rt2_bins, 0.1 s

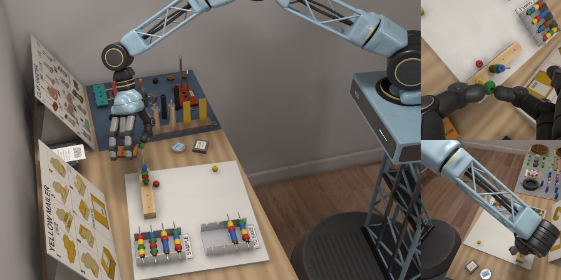R 854 -63 161, -14 44 -89, 62 74 27, 12, tips 0 -21 158, 30 95 176, 0 15 160, -30 95 176. Camera 841 1237 1228, -12 -76 -63, -99 16 0

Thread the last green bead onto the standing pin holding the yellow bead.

0 128 128 120 128 128 128 255 128 128 128 128 128 128 128 128 128 128 128 128
